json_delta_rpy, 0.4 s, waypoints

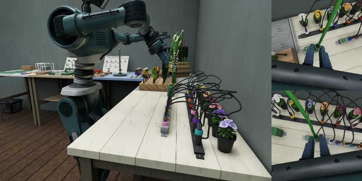R 458 81 268, 58 8 -81, 35 -93 15, 14. L 458 346 277, 55 -19 -81, -45 -89 -10, 14. Base. Camera 527 -896 322, -24 95 -22, 97 24 0

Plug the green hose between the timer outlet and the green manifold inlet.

{"right": {"position": {"x": 11.5, "y": 50.3, "z": -96.6}, "rotation": {"roll": 10.9, "pitch": -5.7, "yaw": -9.4}, "grip": 0.00}, "left": {"position": {"x": 12.3, "y": 21.0, "z": -76.4}, "rotation": {"roll": -10.1, "pitch": -5.9, "yaw": 7.3}, "grip": 0.00}}
